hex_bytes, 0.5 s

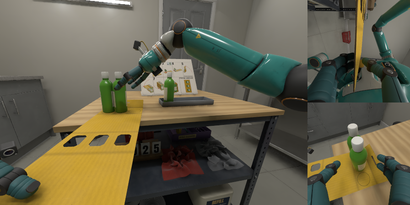R -99 35 379, -75 64 17, 21 0 98, 88, tips 0 -53 146, 12 52 147, -12 52 147. L -152 142 88, 99 11 -1, 11 -99 -1, 14, tips 0 16 145, 12 -15 146, -12 -15 146. Base. Head -2 15. Camera 922, 0 26 97, 100 0 0

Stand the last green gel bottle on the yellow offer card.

55A6B139A74B8238834C18008008008008008008008008008C67DE66F715792813E37800800800800800800800800800800800800800800
